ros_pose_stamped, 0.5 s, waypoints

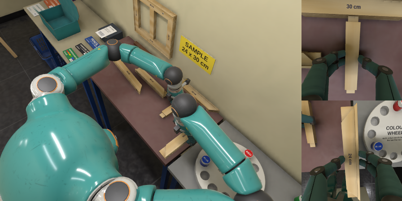R 405 -164 132, 20 -2 -98, 0 -100 2, 29, tips 0 -24 145, 12 22 146, -12 22 146. L 537 14 19, 21 -2 -98, -2 -100 1, 25, tips 0 22 144, 12 -21 146, -12 -21 146. Base. Camera 65 -372 863, 37 46 -81, 78 -62 0
right_pose: {position: {x: 0.4053, y: -0.1636, z: 0.1320}, orientation: {x: 0.995, y: 0.001, z: 0.103, w: 0.011}}
right_gripper: {position: 0.0294}
right_thumb: {thumb_x: 0.0000, thumb_y: -0.0242, thumb_z: 0.1448}
right_index: {index_x: 0.0115, index_y: 0.0223, index_z: 0.1462}
right_middle: {middle_x: -0.0115, middle_y: 0.0222, middle_z: 0.1461}
left_pose: {position: {x: 0.5372, y: 0.0136, z: 0.0193}, orientation: {x: 0.994, y: -0.009, z: 0.106, w: 0.007}}
left_gripper: {position: 0.0254}
left_thumb: {thumb_x: 0.0000, thumb_y: 0.0218, thumb_z: 0.1444}
left_index: {index_x: 0.0115, index_y: -0.0208, index_z: 0.1460}
left_middle: {middle_x: -0.0115, middle_y: -0.0205, middle_z: 0.1458}
base: {forward: 0.0000, left: 0.0000, turn_left: 0.000}

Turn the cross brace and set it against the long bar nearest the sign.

right_pose: {position: {x: 0.4061, y: -0.1635, z: 0.1319}, orientation: {x: 0.995, y: 0.001, z: 0.102, w: 0.011}}
right_gripper: {position: 0.0146}
right_thumb: {thumb_x: 0.0000, thumb_y: 0.0094, thumb_z: 0.1284}
right_index: {index_x: 0.0115, index_y: -0.0047, index_z: 0.1352}
right_middle: {middle_x: -0.0115, middle_y: -0.0038, middle_z: 0.1352}
left_pose: {position: {x: 0.5588, y: 0.0143, z: 0.0193}, orientation: {x: 0.994, y: -0.008, z: 0.110, w: 0.008}}
left_gripper: {position: 0.0107}
left_thumb: {thumb_x: 0.0000, thumb_y: -0.0092, thumb_z: 0.1294}
left_index: {index_x: 0.0115, index_y: 0.0062, index_z: 0.1341}
left_middle: {middle_x: -0.0115, middle_y: 0.0054, middle_z: 0.1348}
base: {forward: 0.0000, left: 0.0002, turn_left: 0.000}
